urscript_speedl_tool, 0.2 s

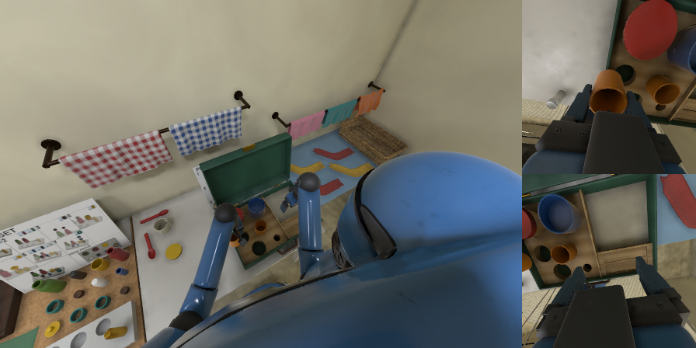R 153 712 380, -8 99 15, 87 0 49, 94. L -114 780 260, -1 100 0, 87 0 49, 61. Base. Head -29 51. Camera 925, 1 79 61, 100 -1 0

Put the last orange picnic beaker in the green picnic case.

speedl(in_tool([0.000, 0.000, 0.000, 0.00, 0.00, 0.00]), a=5) # right
rq_move(0) # right
speedl(in_tool([0.016, 0.137, 0.040, 0.00, 0.00, 0.00]), a=5) # left
rq_move(101) # left
set_base([0.000, 0.000, 0.00])
set_head([0.00, 0.00])
